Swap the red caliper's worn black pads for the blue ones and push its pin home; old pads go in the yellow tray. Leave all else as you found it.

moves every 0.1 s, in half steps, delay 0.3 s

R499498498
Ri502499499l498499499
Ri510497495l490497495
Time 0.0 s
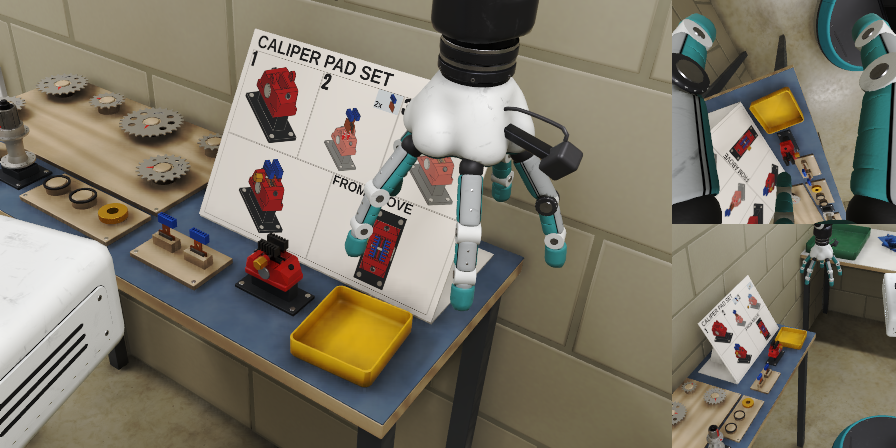C535 R529591387500600500406500535158t500410647i585472647m553573647r447573647l415472647e468457348

Ri519494489l481494489
Ri518494489l482494489
Ri516495489l484495489
Ri512496491l488496491
hold
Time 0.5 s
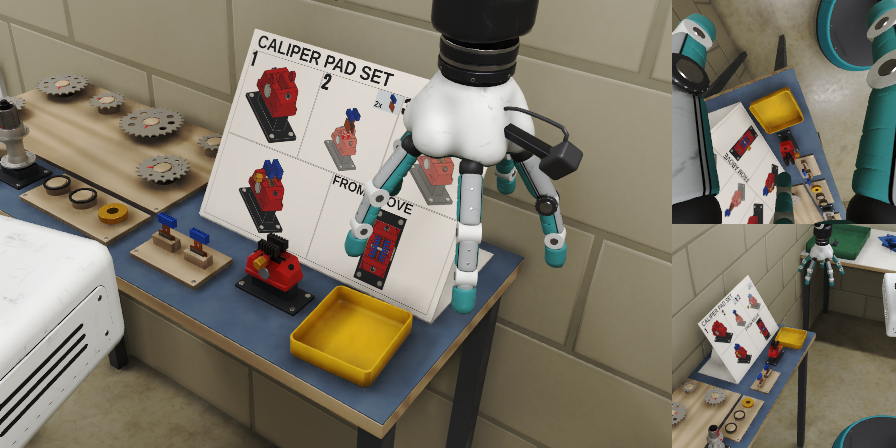C535 R529591387500600500407500535158t500410647i601467638m553573647r447573647l399467638e467457348

hold
R498500501
R485506514t500504500m498497500r502497500
R471512533502502501500t500507500m496494500r504494500
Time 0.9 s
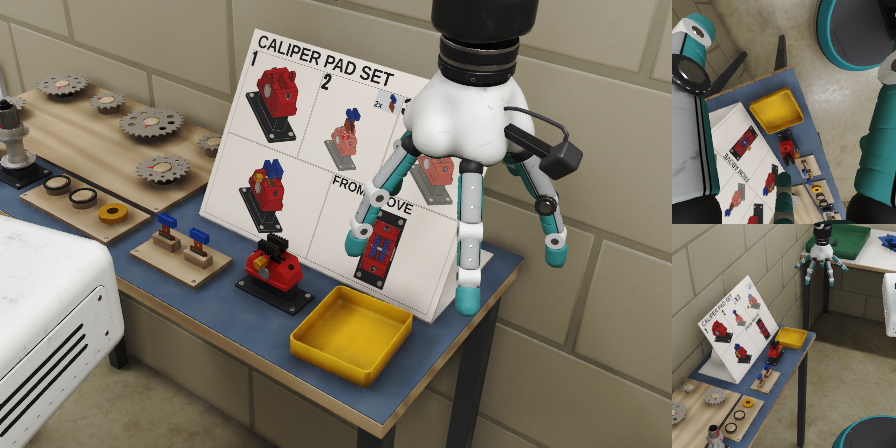C535 R529591387500600500407500535158t500410647i613463629m553573647r447573647l387463629e467457348

R454522555504506499500t500510500m494492500r506492500
R444528571504508499500t500510500m494492500r506492500
R437530577504506499500t500509500m494492500r506492500
R436530577506506500500t500507500m494491500r506491500
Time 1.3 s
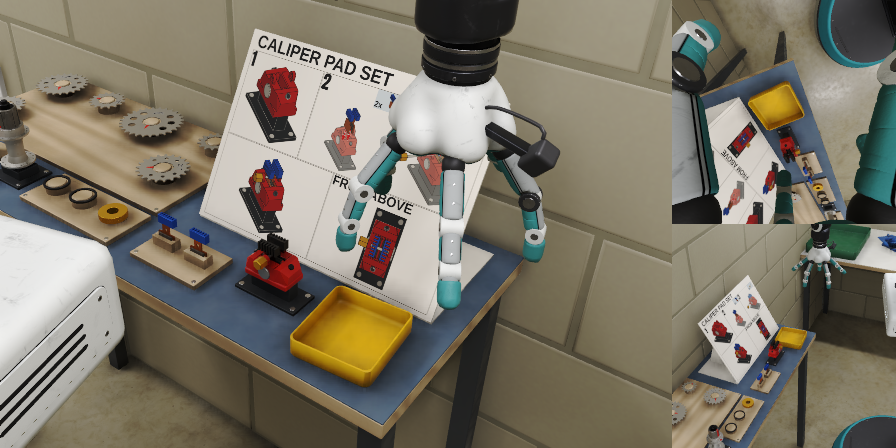C535 R522595396500600502408500538146t500419647i613463629m548565647r452565647l387463629e467458351

R436530575506508500500t500505500m494491500r506491500
R436530575506510502500t500505500m494491500r506491500
R437530577508510502500t500506500m493491500r506491500
R437530577508508500500t500507500m493491500r507491500
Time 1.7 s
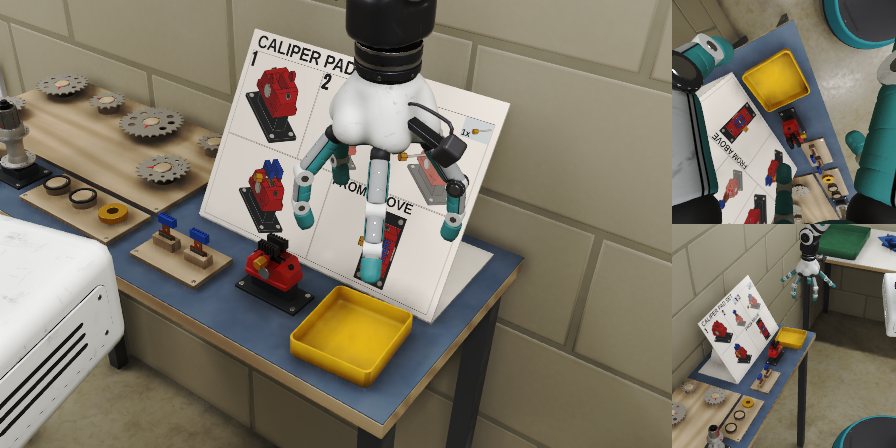C535 R510601411501600504409499542125t500428647i613463629m541556647r459556647l387463629e465460360

R437530577508508500500t500508500m493491500r507491500
R437530577508508502500t500508500m493491500r507491500
R437530577508510502500t500508500m493491500r507491500
R438530576506510500500t500508500m493491500r507491500
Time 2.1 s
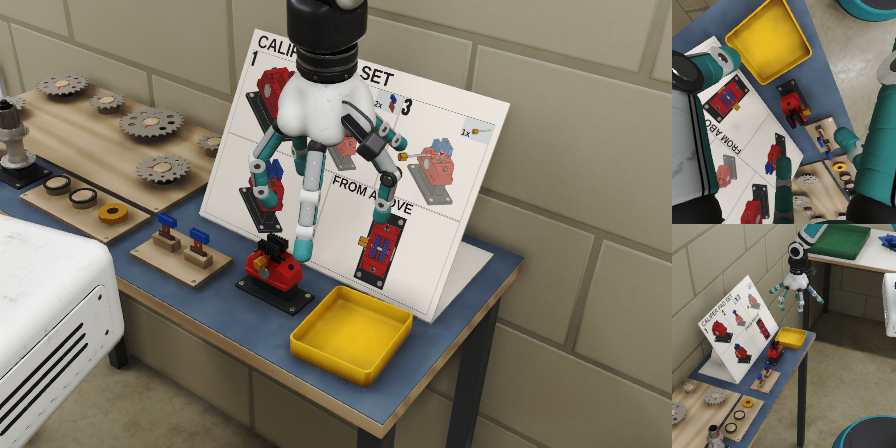C535 R495609431501600509413496549099t500437647i613463629m532544647r468544647l387463629e462465370

R438530576506508500500t500509500m493490500r507490500
R437530577508506502500t500510500m493490500r507490500
R440530576508506502500t500510500m493490500r507490500
R443528573506506502500t500511500m493490500r507490500
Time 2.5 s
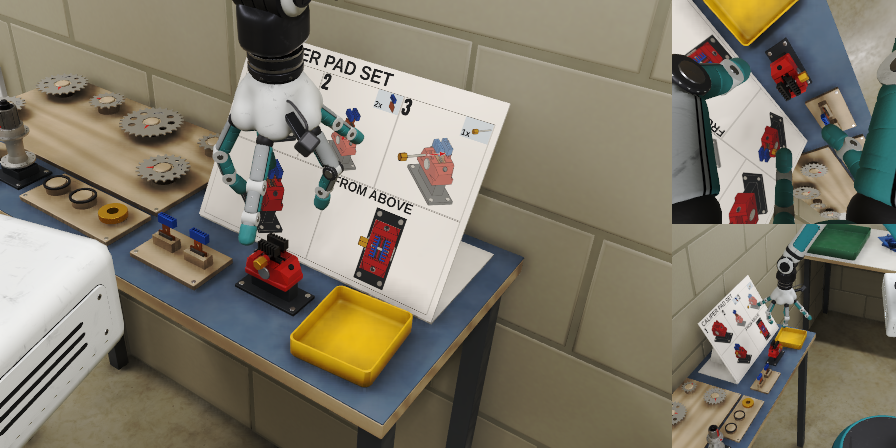C535 R483615446502599512416495554078t500446647i613463629m525535647r475535647l387463629e458471382

R454520555504506501500t500511499m493490499r507490499
R470512537t500511499m493490499r507490499
R487506517t500511500m493490500r507490500
R497500503502500501500t500511500m497496500r503496500
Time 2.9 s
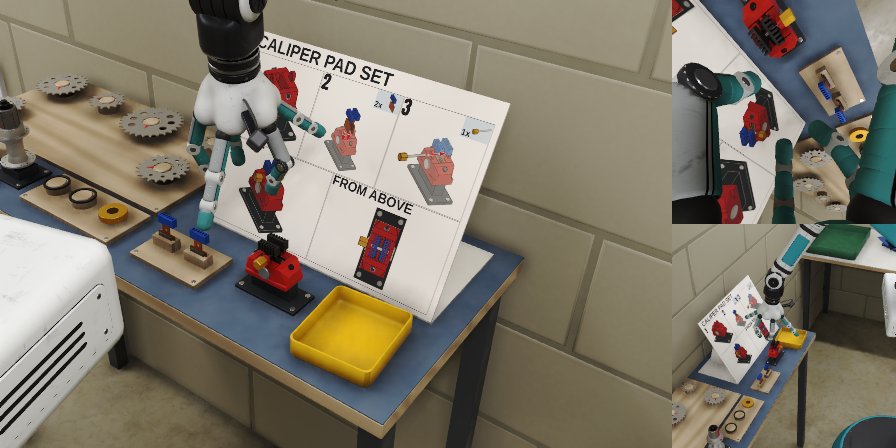C535 R471621461501599515419492558050t500459647i613463629m517524647r483524647l387463629e453478391

Rt500511500m497496500r503496500
Rt500511500
Rt500505500m499498499r501498499
Rt500506496i499501501m495493496r505493496l501501501
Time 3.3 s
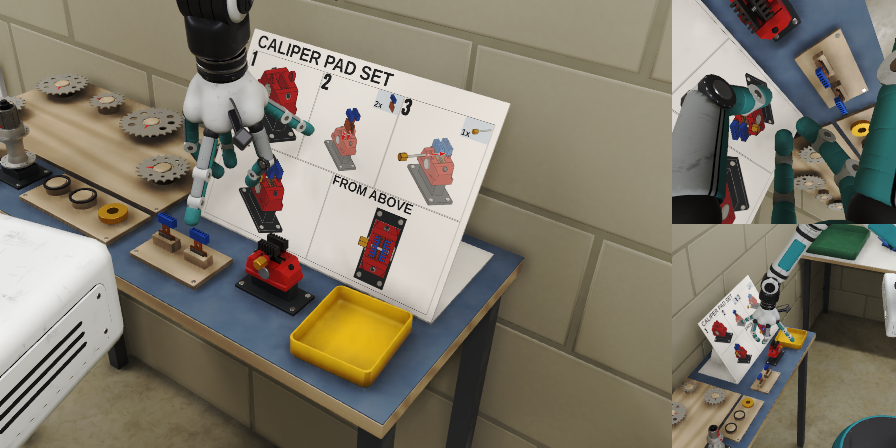C535 R469622464501599516419492558028t500473647i613463629m511516647r488516647l387463629e452480392

Rt500501500i500501500m500499500r501499500l500501500
R502498494t500503501i500500499l500500499
Rt500505498i498500501m498497498r502497498l502500501
Rt500516491i495501505m492489492r508489492l505501505
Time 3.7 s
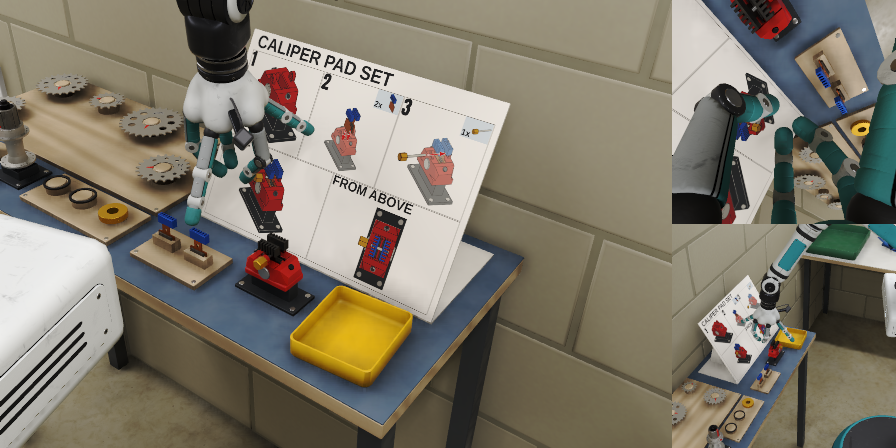C535 R469622464501599516419492558015t500481645i612464630m508511645r492511645l388464630e452480392

R502496499t500501501i501499499m501502501r499502501l499499499
Rt500500501i500500501m499500500r501500500l500500501
Rt500502500i496502503m497498499r503498499l504501503 B497497500
Rt500496502i502500498m502504502r498504502l498500498 B487490500
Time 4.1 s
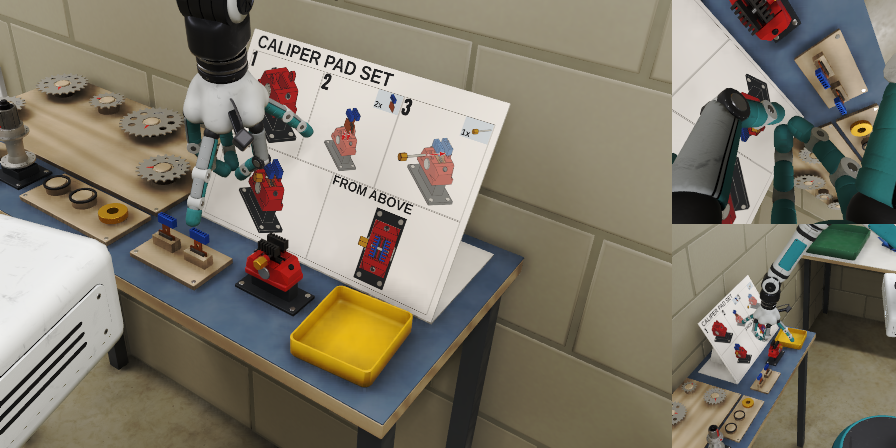C535 R469622463501599516419492558003t500491641i610464632m507507643r493507643l390464632e452480392

R502498494t500495503 B474481500
B464474500
Ri502499498l498499498 B461471500
B466474500
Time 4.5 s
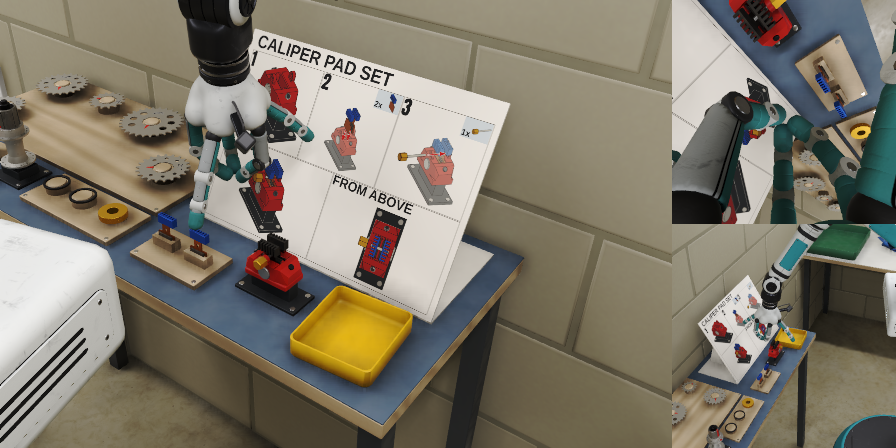C535 R471622458501599516419492558012t500485645i611464631m508511645r492511645l389464631e454479385

B476482500
B490492500
hold
hold
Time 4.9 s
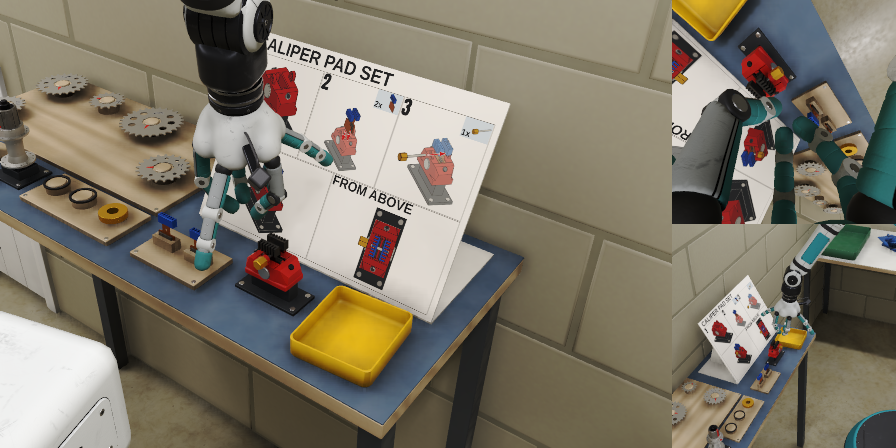C535 R477621439501599517419491558017t500483647i612464629m510513646r491513646l388463629e459480369

hold
hold
hold
hold
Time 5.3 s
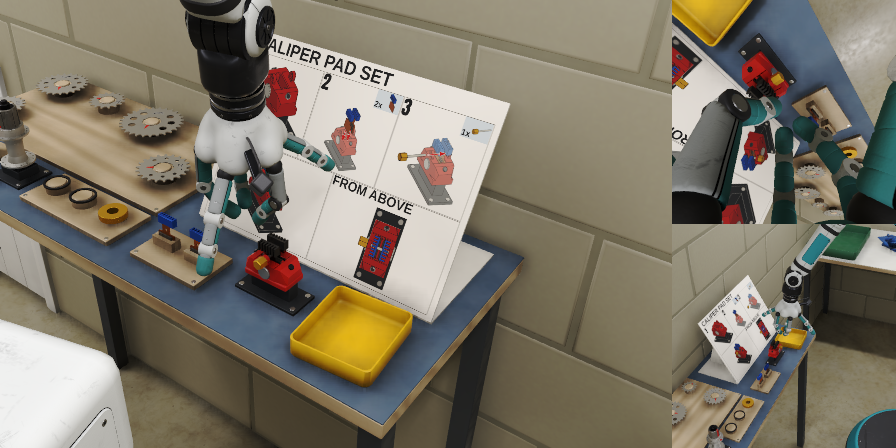C535 R476622440501599516419492558017t500483647i612464629m510513646r490513646l388463629e459480369

hold
hold
R502520499
R502544501
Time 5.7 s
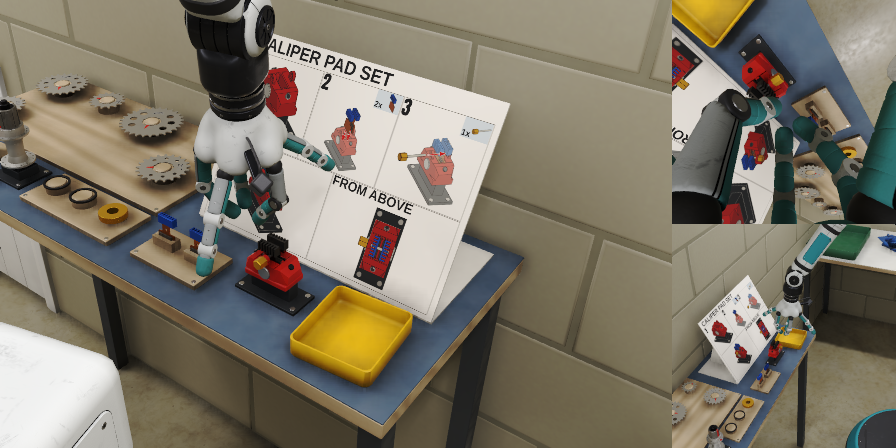C535 R476622440501599516419492558017t500483647i612464629m510513646r490513646l388463629e459480368

R504562501
R505566504
R507564504
R508556509
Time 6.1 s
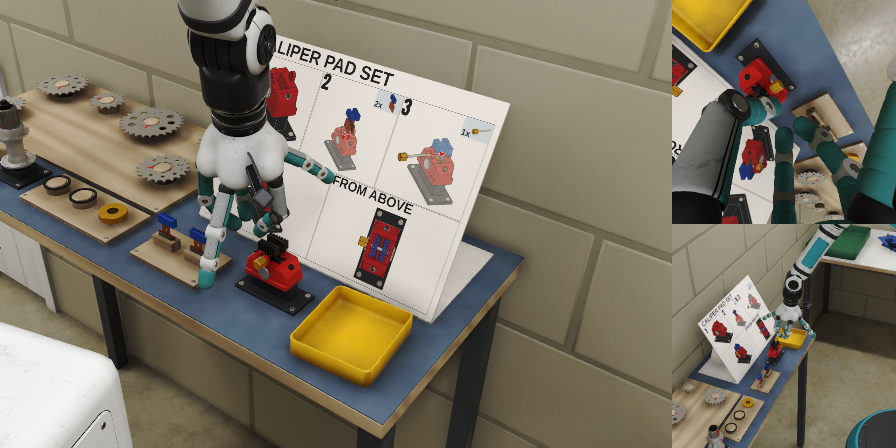C535 R477630440501599516419492558017t500483647i612464629m510513646r490513646l388463629e460485373

R509542511
R509528511
R507512506
Rr499500500
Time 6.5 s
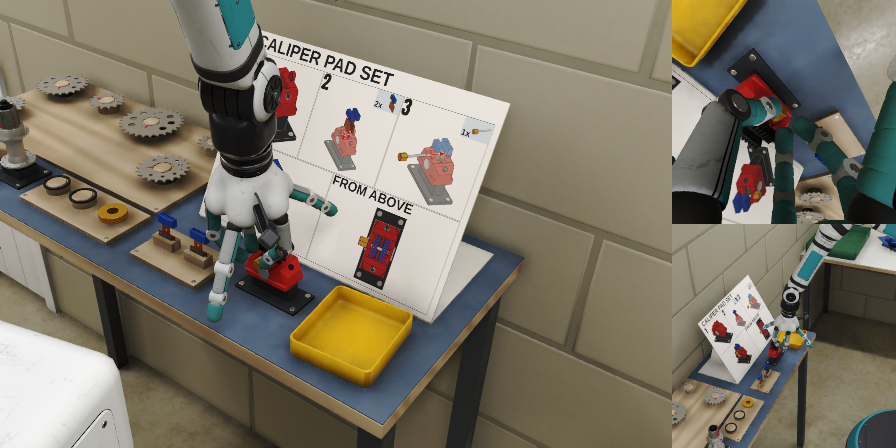C535 R478643442501599516419492558017t500483647i612464629m510513646r491513646l388463629e462495378

Rr498500501
Rr497500501
Rt500502500m499499500r498498501
Rt500505500m497496500r501496500
Rr501495500
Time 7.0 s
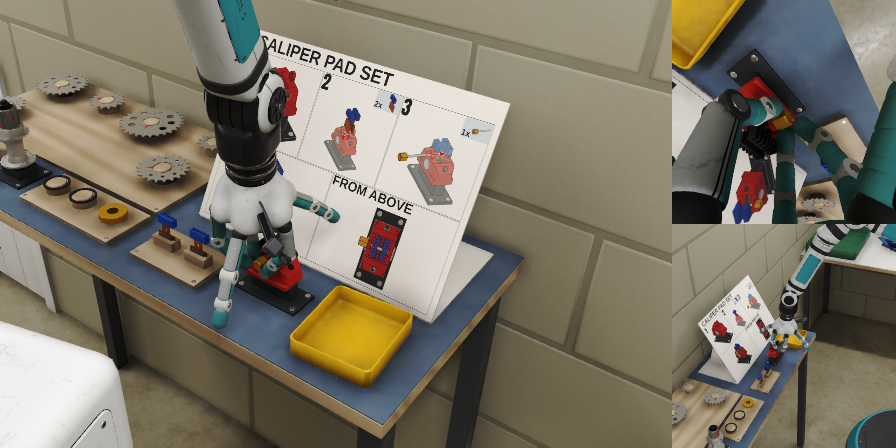C535 R479644443501599516419492558017t500483647i612464629m510513646r492514646l388463629e463497379

Rt500501500m497496500r502495500
Rm500500499r502494500
Rt500507496i500500501m497495497r502495497l500500501
Rt500518490i497501503m491488491r506488491l503501503
Rt500526483i494502505m486482486r511482485l506502505
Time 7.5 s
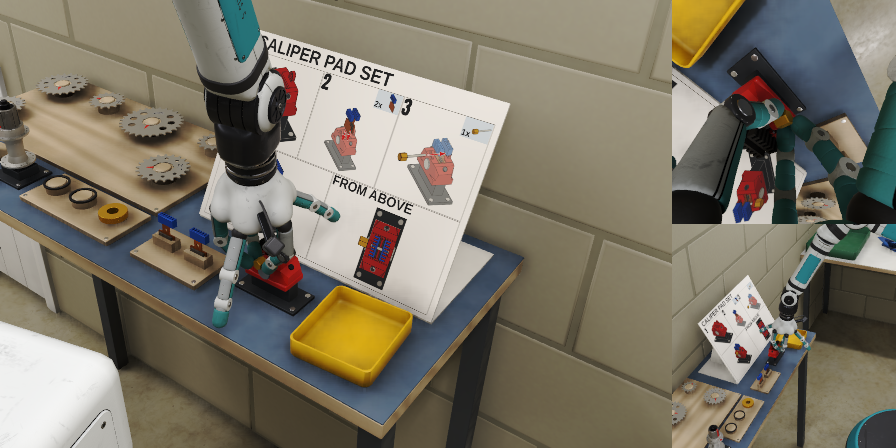C535 R479644443501599516419491558013t500485648i612464629m508511648r493512647l388463629e463497379

Rt500527481i494502505m485480484r512480484l506502505
Ri494502505l506502505
R501500496i494502505l506502505
R497500491i494502505m487479484l506502505
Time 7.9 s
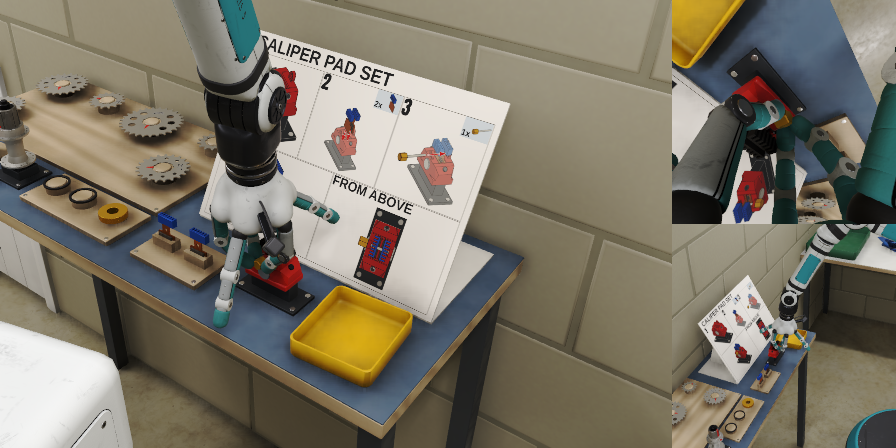C535 R479644443501599516419491558009t500488646i609465632m507511646r494511646l391465632e463497379

R494498486i494502504l506502504
R489498480i494502504l506502504
R487500475i493502504r513480484l506502504
R485500473i493502504m488480484l507502504
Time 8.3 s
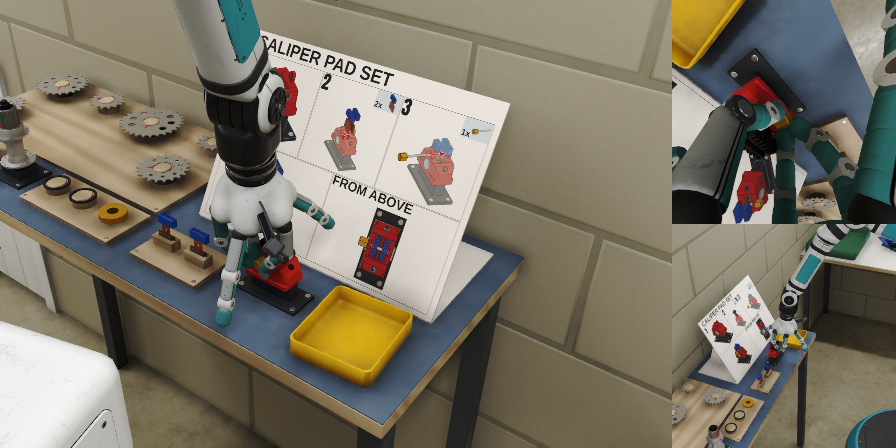C535 R479644443501599517419491558008t500488646i602467638m506510646r494511646l398467638e463497379

R485498473
R487498473i495502503
R488500476i496501502l504501502
R494498486
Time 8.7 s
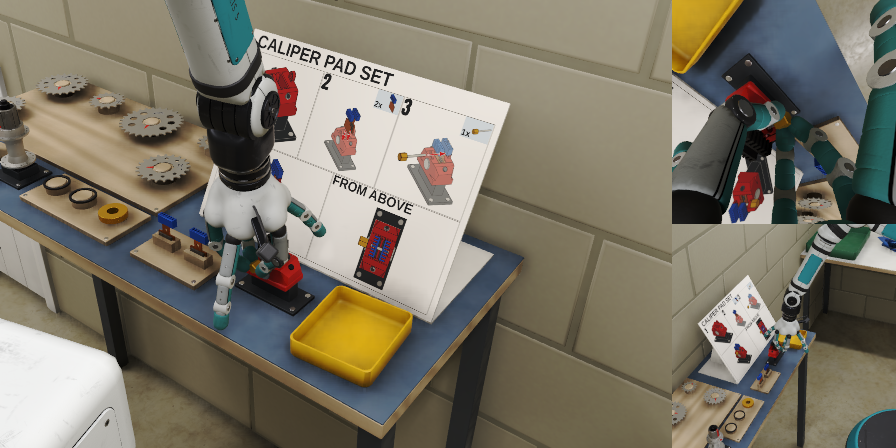C535 R476644440502599517419491558008t500488646i594470643m506510646r494511646l406469643e462495378

R499498496t500524483m489481486r511482486l503501501
Rt500519488i498501501m492485490r508486490l503501501
hold
Rt500503496i497501501m501501499r498502499l504502501
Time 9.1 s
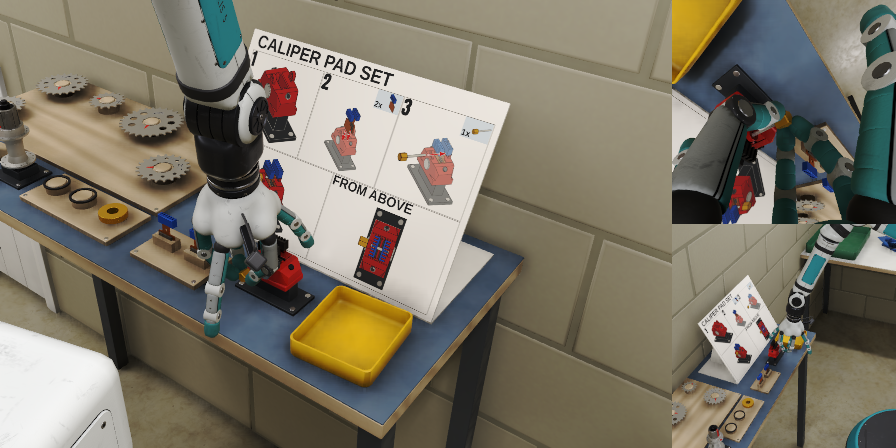C535 R474644437501599516419492558008t500488646i590471645m507510646r495511646l409470645e461494378

Rt500491499m504506500r496506500
Ri497501500r496506500l503501500
R501498498t500490499i497501500m504506500r495506500l504501500
Rt500487500i497501500m504505499r493508502l504501501
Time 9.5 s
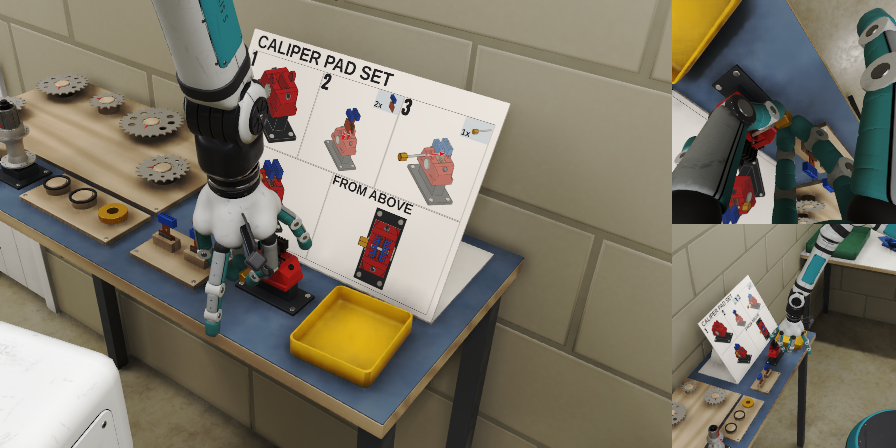C535 R474644437501599516419492558011t500487646i588472646m508512646r494512646l414472646e461494378

Rt500490501i497501501m504505499r491509503l505502501
Rt500494502m505507501r491511504l505502501
Rm505506501r491511503l505501500
Rr492510502l504501500
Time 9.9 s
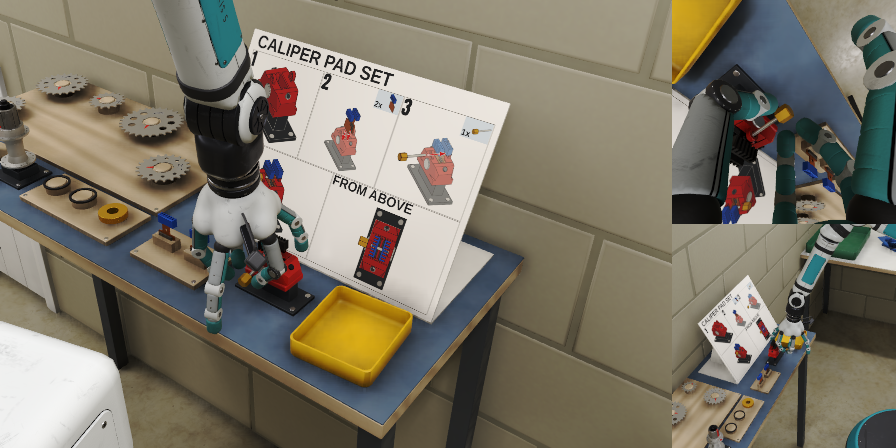C535 R474644437501599516419492558036t500471645i583473646m513518645r486522647l419474647e461494378

Rm502502501r492510501l504501500
Rr492510501l505502500
Rr493510500l505502500
Rr493509500
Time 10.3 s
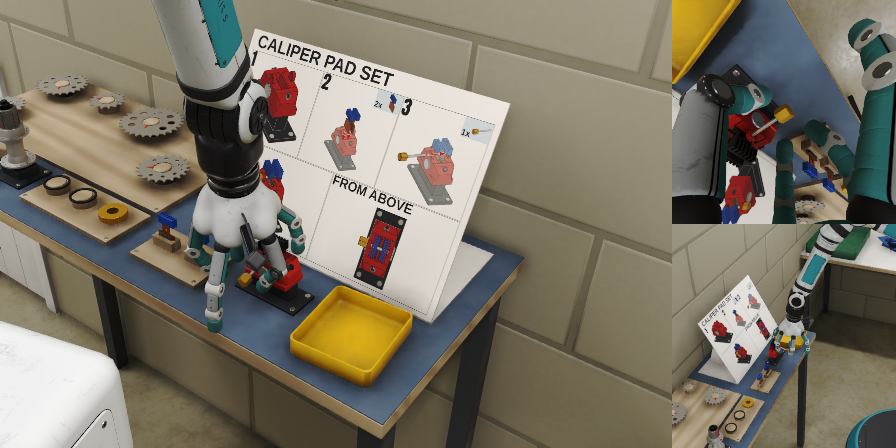C535 R474644437501599516419492558051t500469647i582473647m517524646r477532650l424475647e461494378

Rr493509499
R507492506495510503500r493509499
R513488514491520503500r494509498
R514486517487526502500r494509498
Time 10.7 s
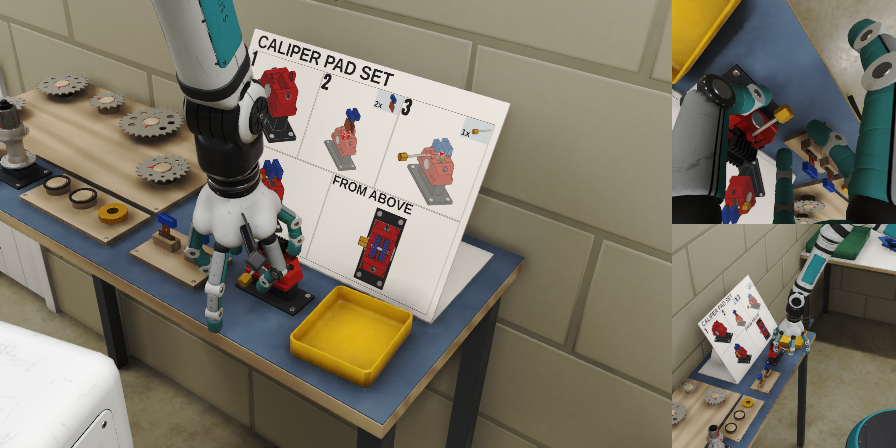C535 R474644437501599516419492558061t500469647i582473647m518525647r469543650l429477647e461494378

R513488514487526502500r494508498
R512488516487526502500r495507498
R516490517487526502500
R520492525491518502500
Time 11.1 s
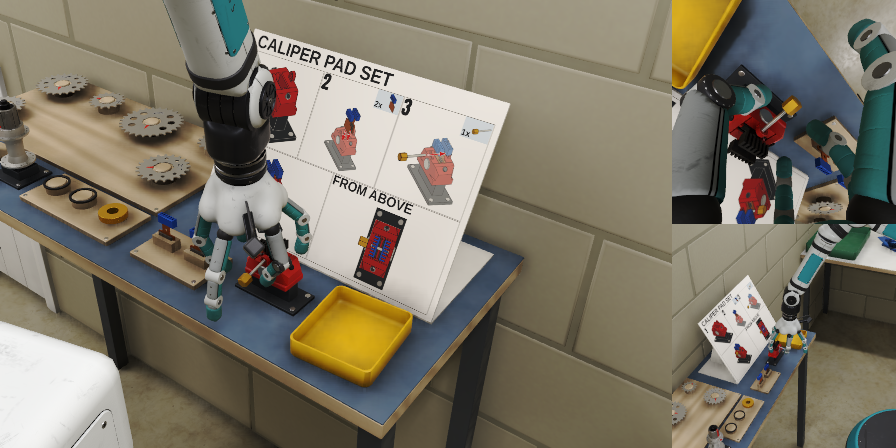C535 R476642440501600508429495570069t500469647i582473647m518525647r461554649l429477647e461496379

R521496527496508501500
R521498527
R518498522
R511498512
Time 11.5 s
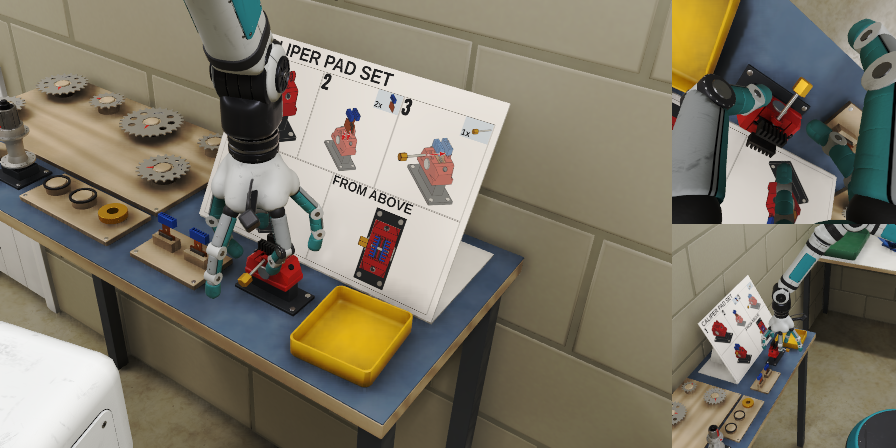C535 R480641445500600500440500580074t500469647i582473647m518525647r457559647l429477647e463501381

hold
hold
Rt500509500m495493500
hold
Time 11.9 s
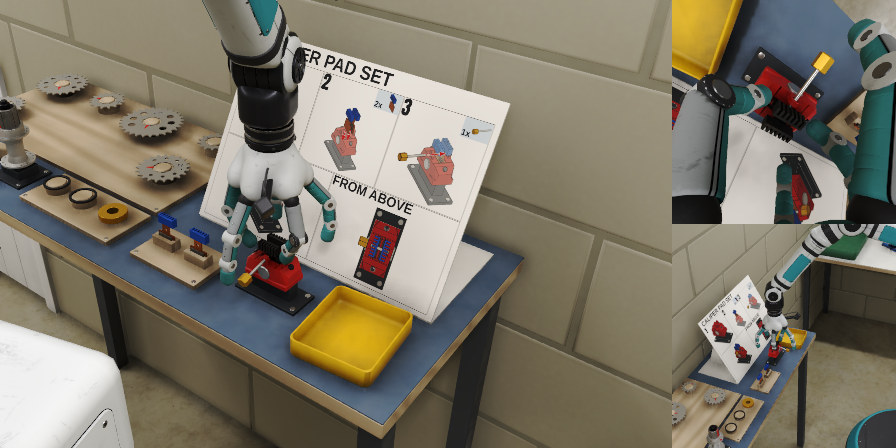C535 R483641449500600500440500580074t500469647i582473647m518525647r457559647l429477647e464503382

Rt500507500
hold
hold
Rt500502499m499498498
Rm498497498
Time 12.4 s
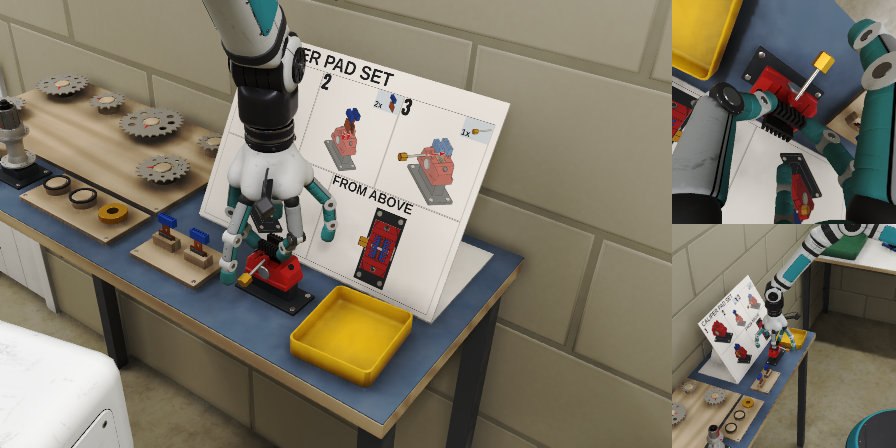C535 R483641449500600500440500580064t500477647i582473647m514519647r457559647l429477647e464503382

Rt500502498m498496497
hold
Rt500503499m498496498
hold
hold
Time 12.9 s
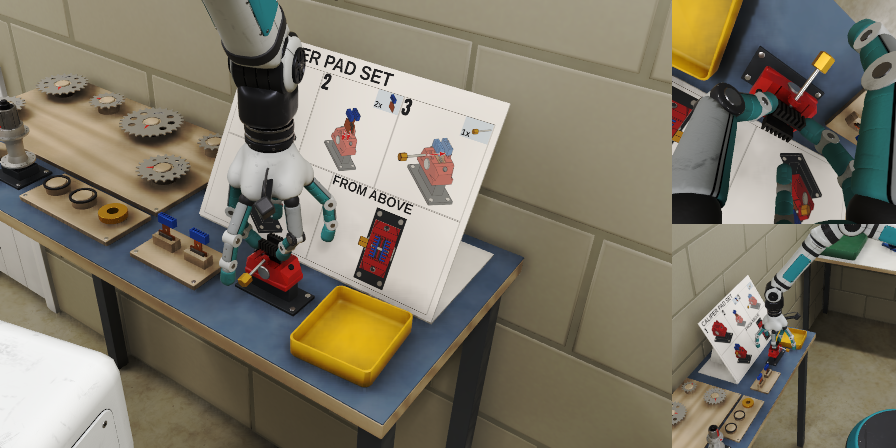C535 R483641449500600500440500580063t500477646i582473647m513518646r457559647l429477647e464503382

R501478498
R501456496
R507440492
R516438482
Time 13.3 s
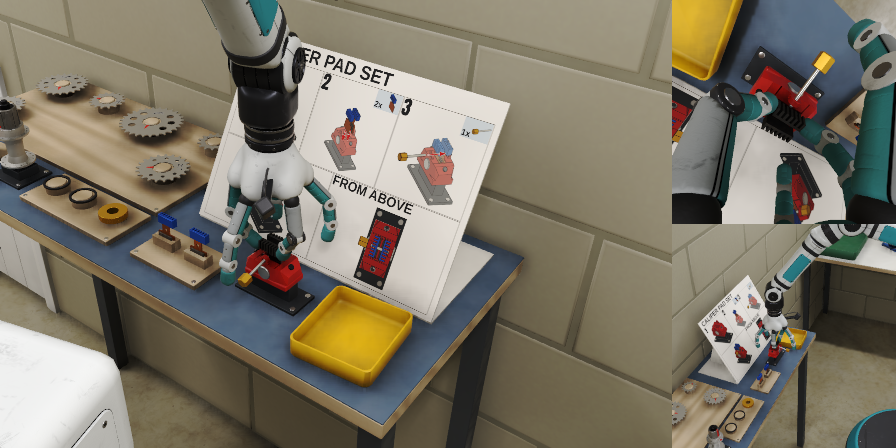C535 R483640449500600500440500580063t500478647i582473647m513518646r457559647l429477647e464502381

R539456461
R560480438
R571496423
R573500422
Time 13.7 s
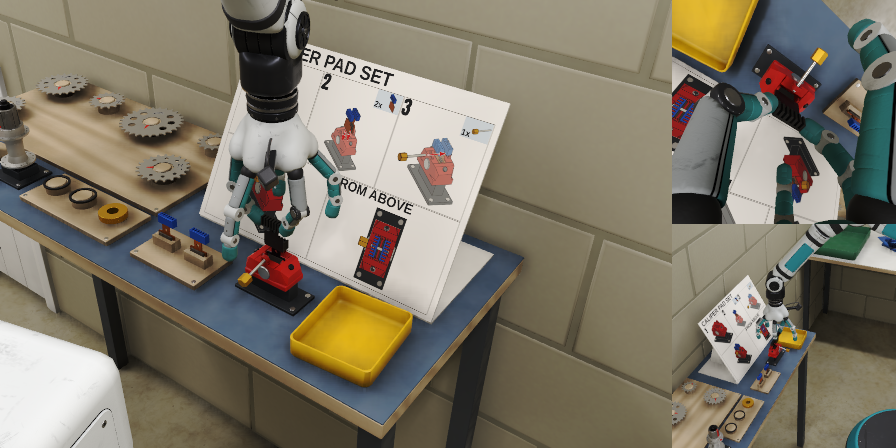C535 R488628443500600500440500580063t500478647i582473647m513518646r457560647l429477647e465493376

R573504422
R570510425
R559532436
R543552452
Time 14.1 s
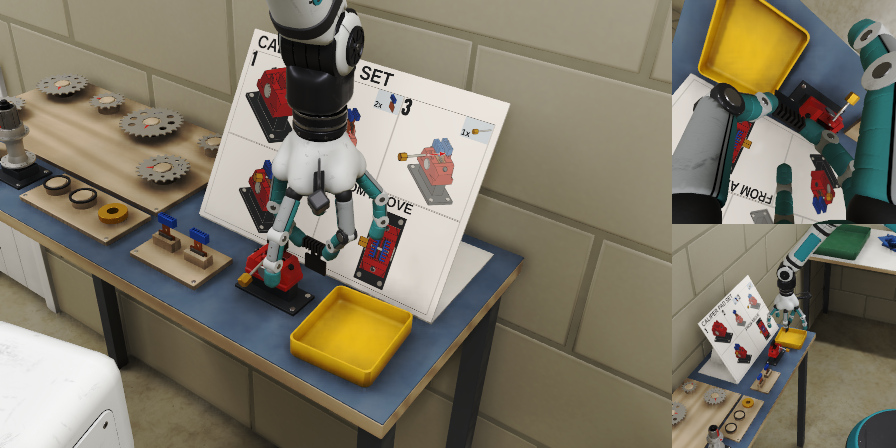C535 R502629429500600501440500580063t500478647i582473647m513518646r457560647l429477647e473488369

R523556473
R507546490
R501524498
R499506498
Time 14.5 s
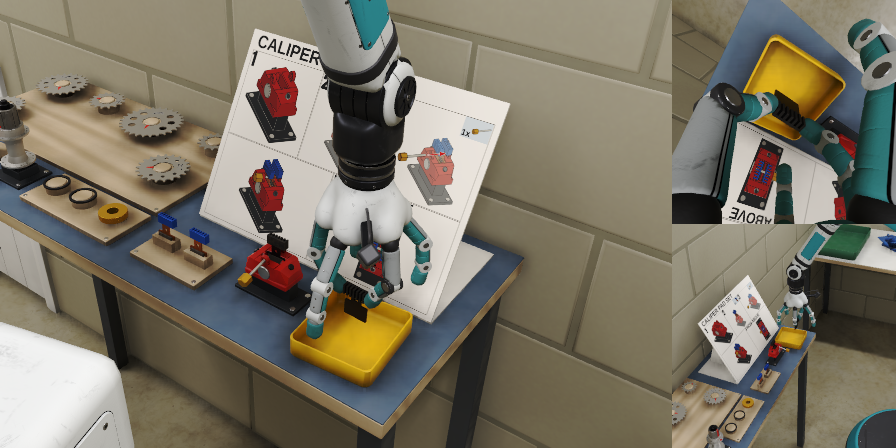C535 R511638419500600500440500580063t500478647i582473647m513518646r457560647l429477647e481492368

R499498498
hold
hold
hold
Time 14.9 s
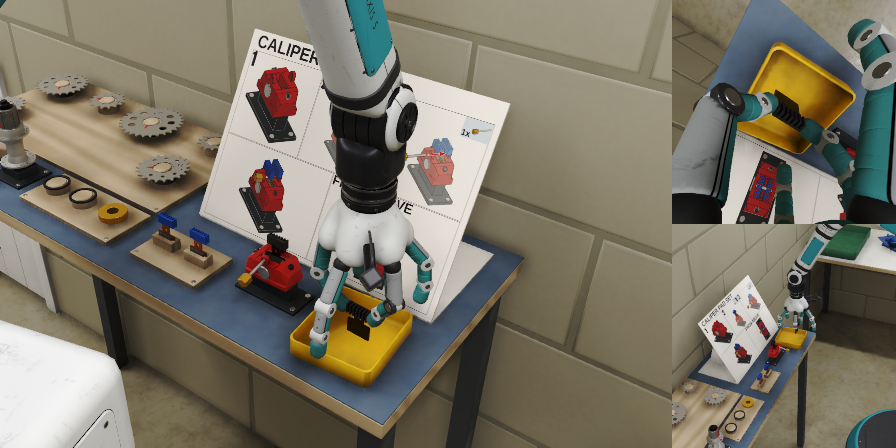C535 R511641418500600500440500580063t500478647i582473647m513518646r457560647l429477647e482494369

hold
R498498499
hold
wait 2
R501512496
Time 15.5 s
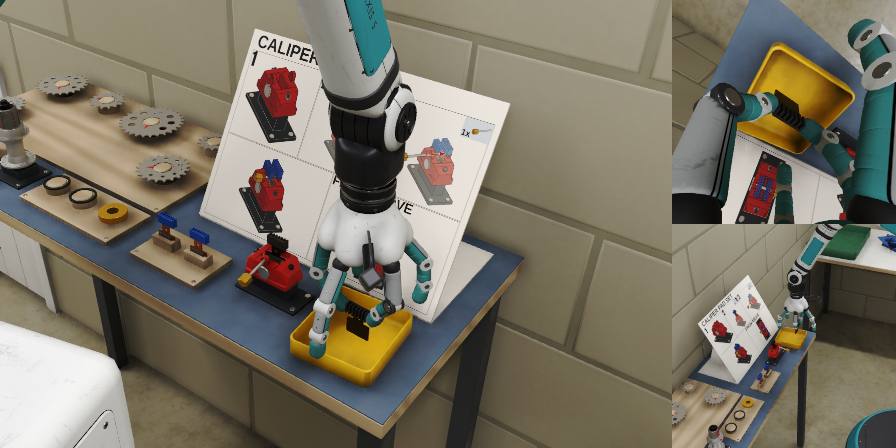C535 R511641419500600500440500580063t500478647i582473647m513518646r457560647l429477647e481494369

R501526496
R501534498
R501532498
R501524498
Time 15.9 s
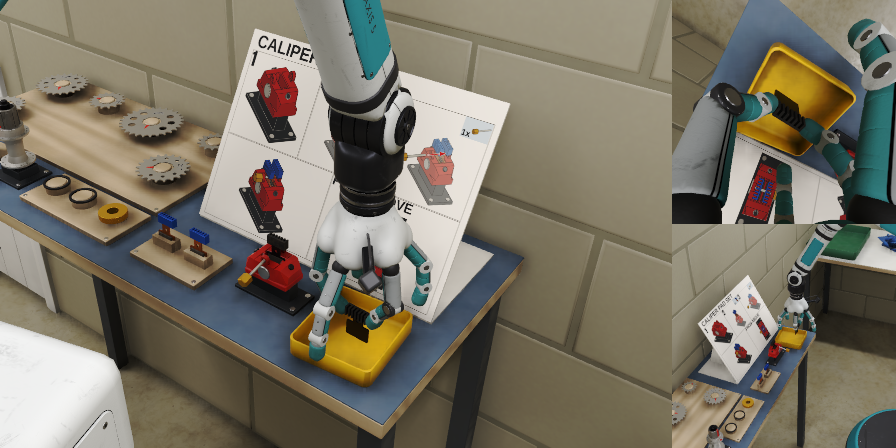C535 R511644418500600500440500580063t500478647i582473647m513518646r457560647l429477647e482496370

R501516498
R501506502
R505502506
R511502512
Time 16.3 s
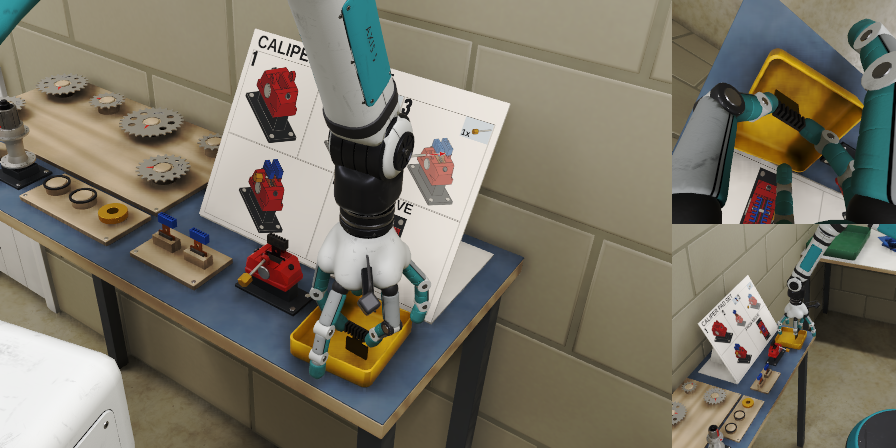C535 R511650419500600500440500580063t500478647i582473647m513518646r457560647l429477647e483501372

R514502517
R513502514
R508502509
R503500503
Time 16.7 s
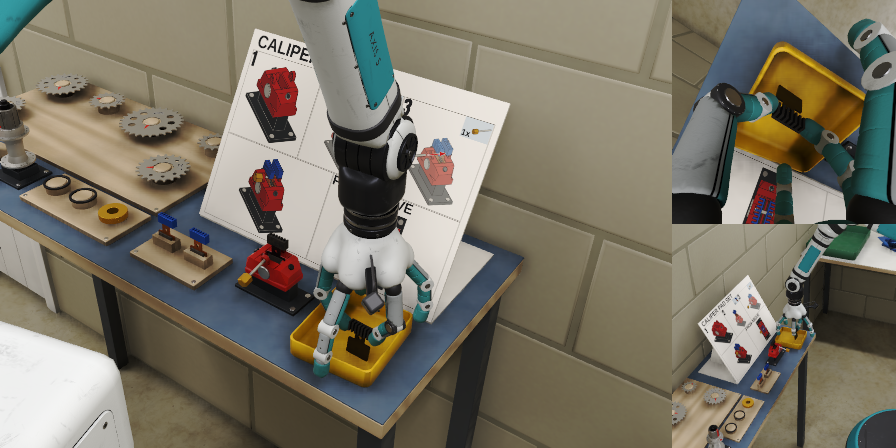C535 R513651421500600500440500580063t500478647i582473647m513518646r457560647l429477647e484503373

hold
hold
Rt500488499m504506499
Rt500491497
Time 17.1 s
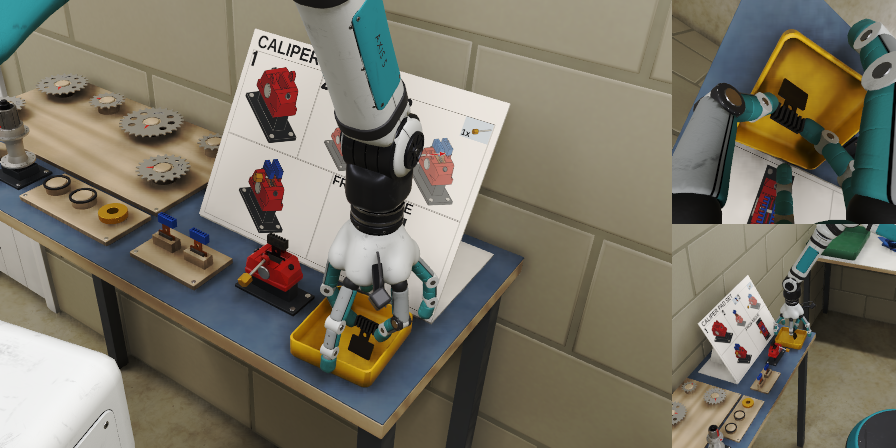C535 R514651423500600500440500580062t500478646i582473647m513518646r457560647l429477647e484504373

Rt500491497
Rt500496501m504505501
Rt500500502m502502501
hold
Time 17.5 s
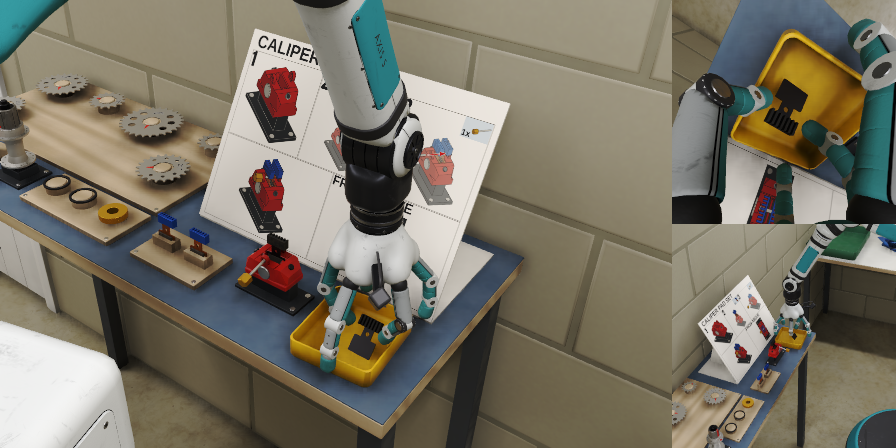C535 R514651423500600500440500580073t500468644i582473647m516523645r457560647l429477647e484504373

R501500498t500502501m500500501
hold
R501498498
hold
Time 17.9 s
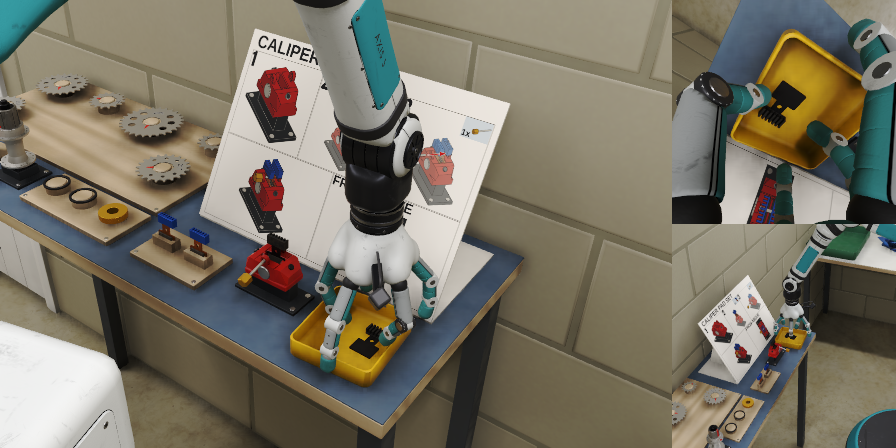C535 R514651423500600500440500580074t500469646i582473647m518525646r457560647l429477647e484504373

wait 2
R501478498
R498454499
R491432508
R480426519
